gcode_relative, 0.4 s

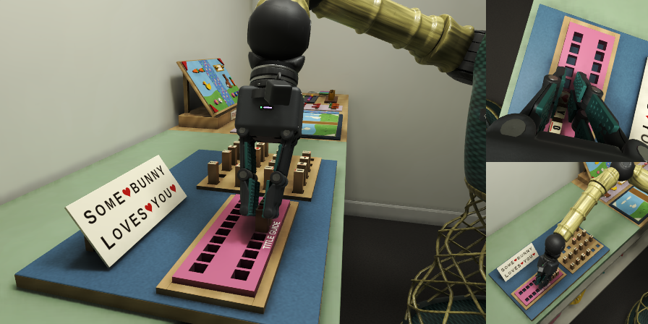R 771 277 845, 17 39 -91, 91 -42 -1, 15. Camera 866 703 1036, -16 -94 -30, -99 16 1

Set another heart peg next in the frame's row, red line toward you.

G91 G1 X0.1 Y-0.1 Z1.0 A0.1 B-0.1 C0.0 S26.2
